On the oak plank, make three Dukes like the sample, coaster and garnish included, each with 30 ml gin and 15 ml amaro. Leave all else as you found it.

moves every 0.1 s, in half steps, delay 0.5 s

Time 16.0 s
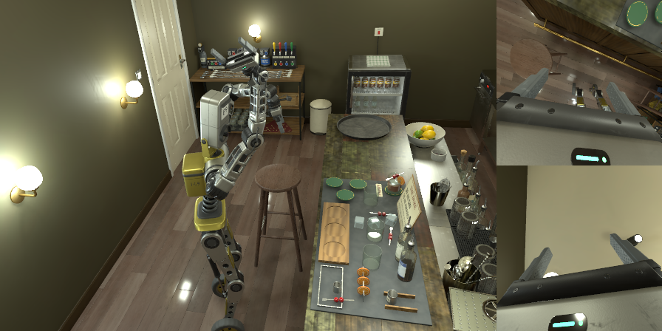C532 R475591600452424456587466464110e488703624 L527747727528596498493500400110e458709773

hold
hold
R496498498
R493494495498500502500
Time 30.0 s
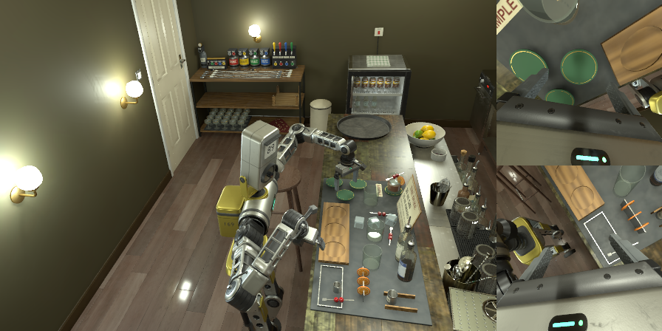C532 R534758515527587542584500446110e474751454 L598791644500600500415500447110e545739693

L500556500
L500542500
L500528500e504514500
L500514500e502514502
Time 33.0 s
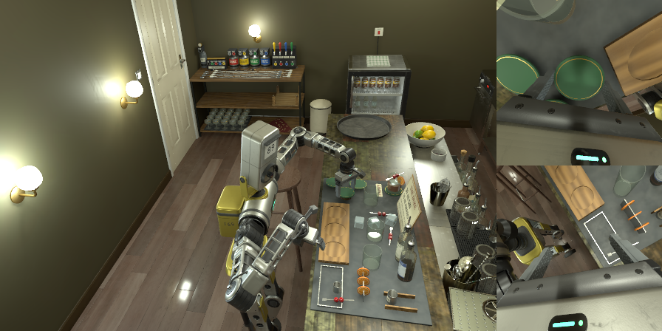C532 R534758515527587542584500446110e474752454 L597800642500600500416500446088e546744694

L461500401
L461500401e535472428
L461500401e532472421
L463498405e528478419
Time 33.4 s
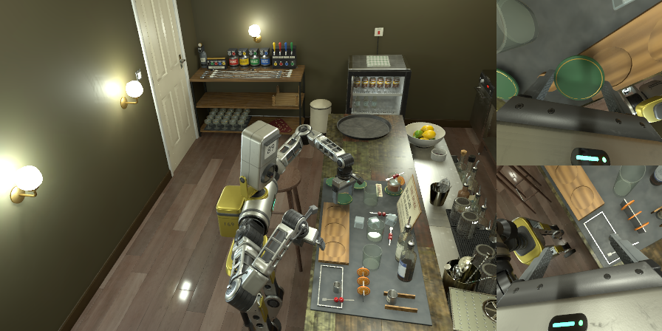C532 R534758515527587542584500446110e474751454 L590797622501600500416501446088e552738686

L466498415e521484426
L474498432e514488437
L483500456e509494459
L491500475e505496476
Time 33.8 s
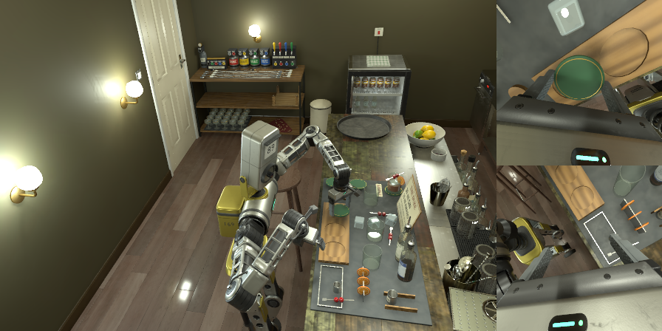C532 R534758515527587542584500446110e474751454 L582797601500600500416501446088e561732671

L495500487
hold
L500500498
L500500500
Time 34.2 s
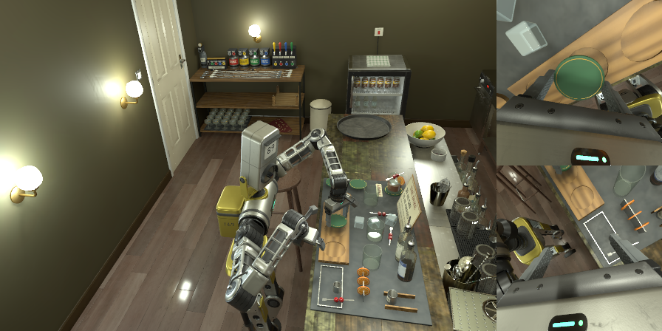C532 R534758515527587542584500446110e474752454 L575797584500600500416500446088e565728655

hold
hold
L498514502
L496530502
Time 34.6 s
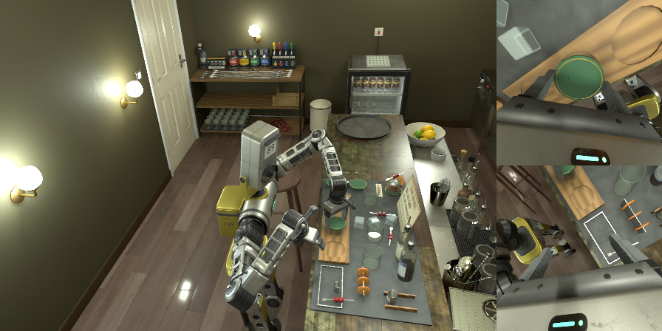C532 R534758515527587542584500446110e474751454 L574797581500600500416500446088e566728652

L498536502500500502500
L500530500
L500522500
L498514500
L500508500
hold
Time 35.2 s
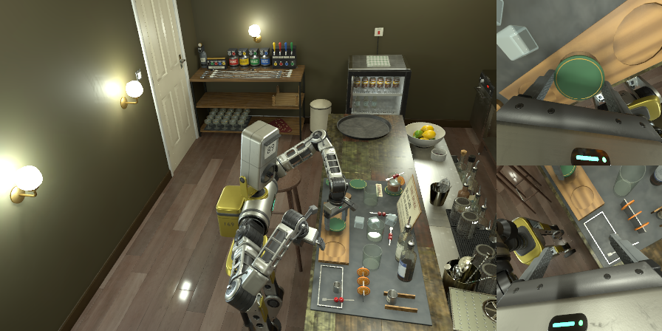C532 R534758515527587542584500446110e474751454 L574800582500600500416500446088e567729652

hold
L500500500500500500513
hold
hold
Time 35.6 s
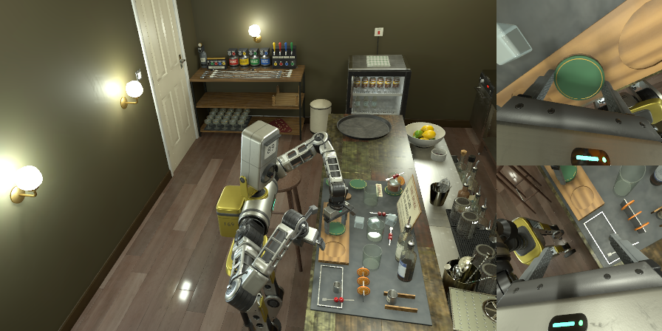C532 R534758515527587542584500446110e474751454 L573805582499600500416499446088e568731651

hold
hold
hold
L500474504
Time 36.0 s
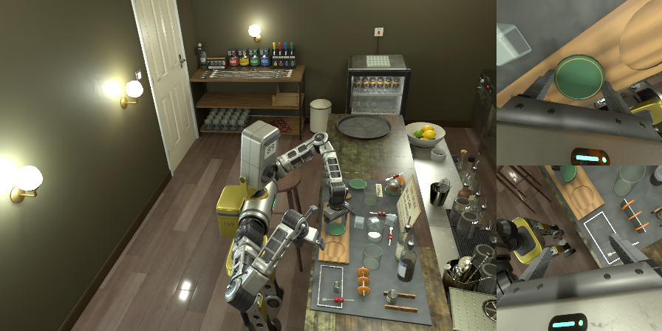C532 R534758515527587542584500446110e474751454 L574805582499600500416499447101e568732651

L503448512500504500500e484476516
L509448545500512500500
L515466580500520500503
L518482603500524500500
L519490607500526500504e463522594
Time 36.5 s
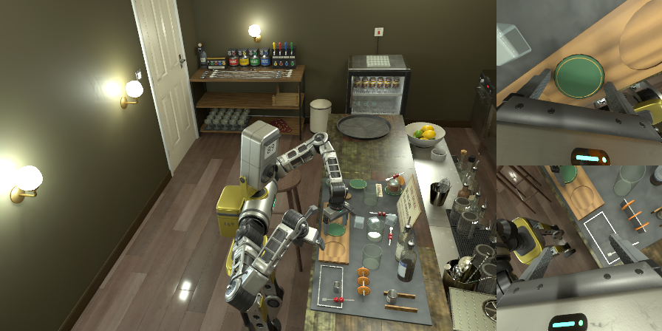C532 R534758515527587542584500446110e474751454 L574805582499600500415499447101e568732651

L519494607502526500500e457524590
L519496607502528500503e452528585
L519496607502528500500
L519494607500526500500
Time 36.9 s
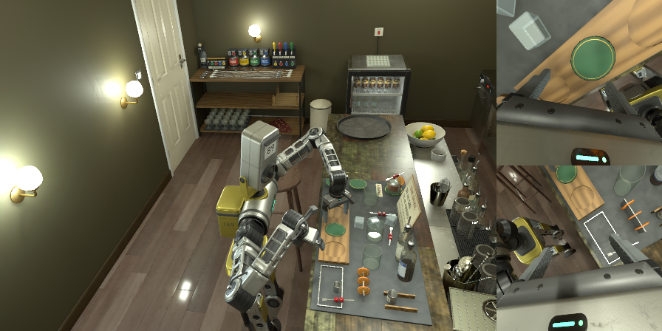C532 R534758515527587542584500446110e474752454 L576796594499600500410499456104e564729662

L522494605500526498500
L522494605502526498500
L521494607502526500500
L521494607502526500500
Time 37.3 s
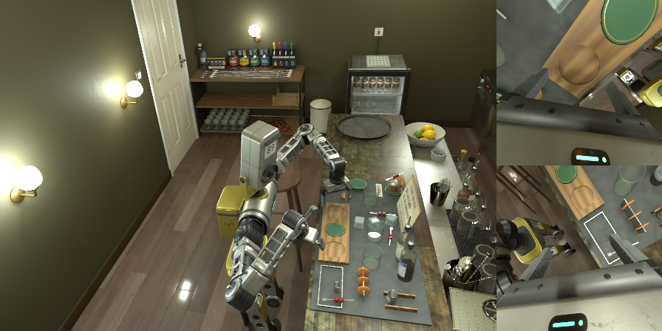C532 R534758515527587542584500446110e473752454 L580794617499600500403499475109e555735682

L519494607502528500500
L520494603502528500500
L517494593500524500500
L515496576500518500500
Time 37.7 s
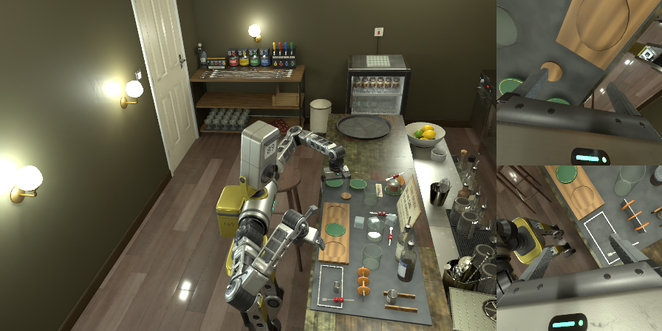C532 R534758515527587542584500446110e474752454 L584793640500600500400500494109e543744696

L510498552502512498500
L507498529502508498500
L505498513
L503500506
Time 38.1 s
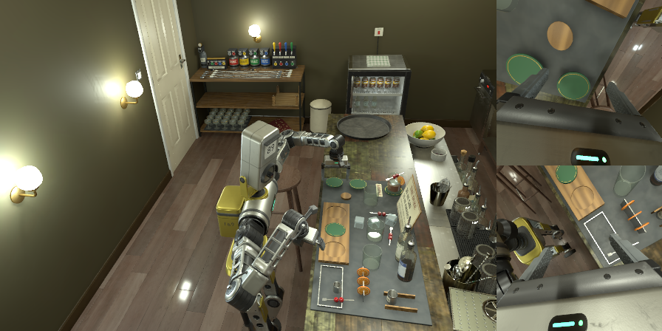C532 R534758515527587542584500446110e474752454 L588792662499600500401500513109e533752704

L502500502
hold
hold
hold
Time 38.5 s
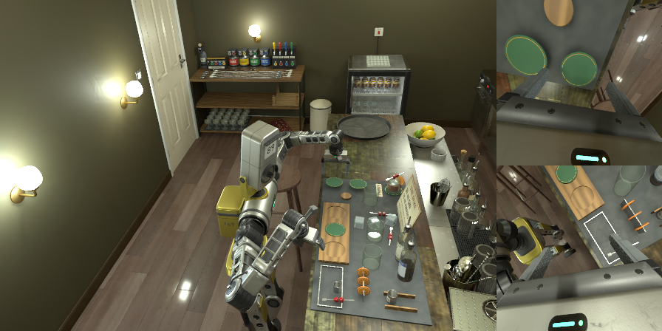C532 R534758515527587542584500446110e474752454 L590791672500600500402500522109e529755706

L500524502500502500500
L498548502
L498560502
L500554502
L500542500
L500526500
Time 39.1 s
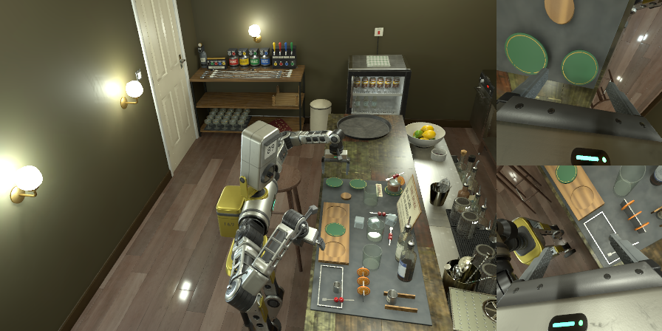C532 R534758515527587542584500446110e474752454 L590791673500600500402500522109e529755706

L500514500
L500508500
hold
hold
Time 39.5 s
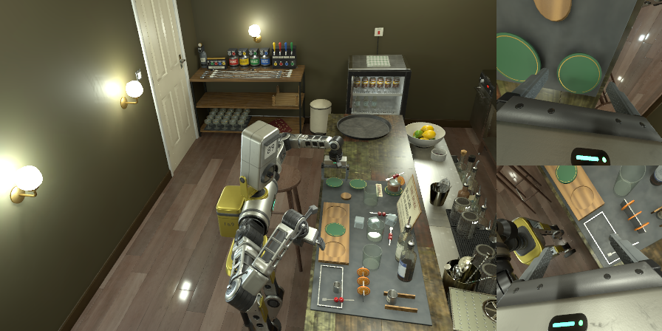C532 R534758515527587542584500446110e474752454 L590802673500600500403500522109e527758707

L500500500500500500487
hold
hold
hold
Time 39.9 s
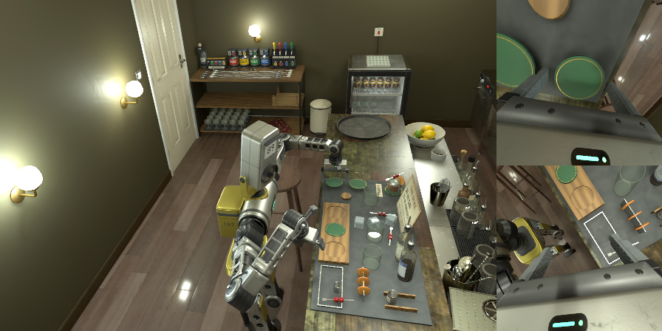C532 R534758515527587542584500446110e474752454 L590806673500600500403500522109e526759707

hold
hold
L500500500500500500495
hold
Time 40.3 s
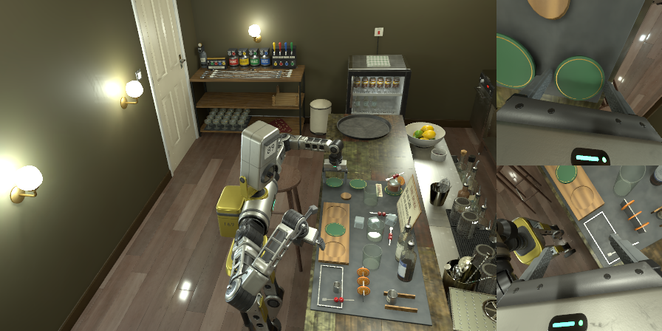C532 R534758515527587542584500446110e474752454 L590806673500600500403500522096e526759707

L500500500500500500495
hold
L500500500500500500495
hold
L500500500500500500495
hold
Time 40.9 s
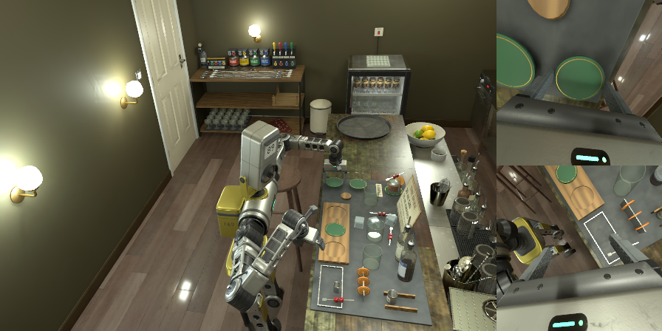C532 R534758515527587542584500446110e474752454 L590806673500600500403500522089e526759707

hold
L498472496
L498446484
L492450449
L486470412
L483488393
L483496387
L481500387e555464464
